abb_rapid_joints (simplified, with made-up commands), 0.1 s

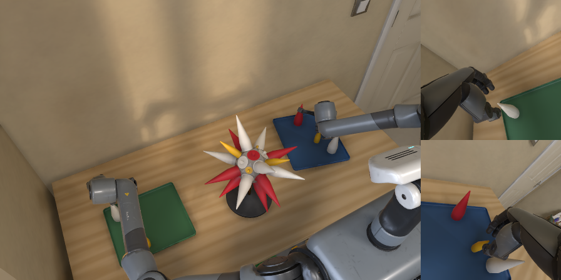R joints 67 72 -96 99 46 -69 120, 605 -392 99, -1 0 -100, 51 -86 0, 25, tips 17 26 123, 25 67 125, 6 68 124, -13 40 67. L joints 35 67 -37 77 60 -50 26, 673 494 163, 1 -1 -100, -99 -17 0, 44, tips 16 -16 124, 26 -77 125, 6 -78 125, -13 -40 67. Torso joints 735. Base. Camera -67 445 1253, 56 -27 -78, -47 -88 -3
T_ROB_R: MoveAbsJ [66.6,71.8,-96.4,98.6,46.5,-69.1,120.1], v10, fine, tool0;
T_ROB_R: g_MoveTo 25.3;
T_ROB_R: Set_thumb [17.2,25.5,123.4];
T_ROB_R: Set_index [25.3,66.5,124.9];
T_ROB_R: Set_middle [5.6,68.1,124.2];
T_ROB_R: Set_ring [-13.1,40.0,66.7];
T_ROB_L: MoveAbsJ [34.9,67.3,-36.6,76.6,59.8,-49.7,26.3], v10, fine, tool0;
T_ROB_L: g_MoveTo 44.5;
T_ROB_L: Set_thumb [16.5,-16.2,123.6];
T_ROB_L: Set_index [26.3,-76.8,124.6];
T_ROB_L: Set_middle [5.6,-77.6,124.8];
T_ROB_L: Set_ring [-13.1,-40.2,66.7];
Set_torso [735.2];
Set_base [0.0,0.0,0.0];

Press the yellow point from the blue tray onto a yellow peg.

T_ROB_R: MoveAbsJ [64.9,68.7,-99.0,95.1,44.1,-66.2,123.1], v300, fine, tool0;
T_ROB_R: g_MoveTo 17.5;
T_ROB_R: Set_thumb [17.1,29.0,123.4];
T_ROB_R: Set_index [24.3,60.5,124.9];
T_ROB_R: Set_middle [5.6,64.1,124.2];
T_ROB_R: Set_ring [-13.2,39.9,66.1];
T_ROB_L: MoveAbsJ [34.8,67.4,-36.6,76.7,59.8,-49.7,26.2], v10, fine, tool0;
T_ROB_L: Set_thumb [16.6,-16.8,123.6];
T_ROB_L: Set_index [26.3,-76.9,124.6];
T_ROB_L: Set_middle [5.6,-77.0,124.8];
T_ROB_L: Set_ring [-13.3,-40.3,66.2];
